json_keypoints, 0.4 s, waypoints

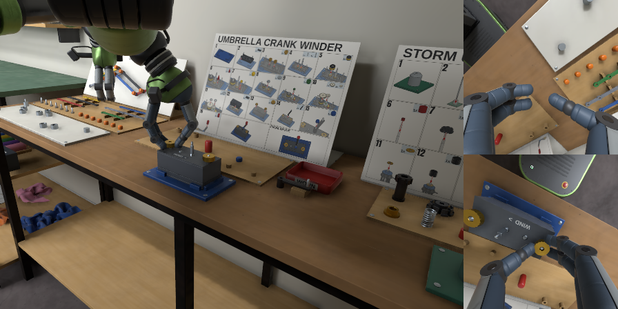R 406 49 74, 1 1 -100, -50 87 0, 13, tips 0 -16 144, 12 14 146, -12 15 146. L 460 327 109, -1 0 -100, 70 72 -1, 22, tips 0 20 130, 12 -19 131, -12 -19 130. Base. Camera -50 -405 302, 78 51 -37, 56 -82 5
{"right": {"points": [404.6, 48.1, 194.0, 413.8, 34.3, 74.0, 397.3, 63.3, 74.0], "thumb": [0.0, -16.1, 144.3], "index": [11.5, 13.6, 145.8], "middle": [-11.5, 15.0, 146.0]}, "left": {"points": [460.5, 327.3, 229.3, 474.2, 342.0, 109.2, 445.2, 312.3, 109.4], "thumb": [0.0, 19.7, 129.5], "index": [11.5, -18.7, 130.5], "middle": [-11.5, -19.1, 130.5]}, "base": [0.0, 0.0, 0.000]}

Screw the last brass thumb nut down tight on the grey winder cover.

{"right": {"points": [405.2, 48.8, 195.4, 409.2, 39.0, 75.4, 402.5, 57.9, 75.3], "thumb": [0.0, -10.2, 142.5], "index": [11.5, 9.7, 144.9], "middle": [-11.5, 9.2, 144.0]}, "left": {"points": [460.6, 327.4, 229.2, 474.3, 342.2, 109.1, 445.2, 312.3, 109.3], "thumb": [0.0, 20.0, 129.6], "index": [11.5, -19.2, 131.2], "middle": [-11.5, -19.0, 131.1]}, "base": [-0.1, 0.1, 0.000]}
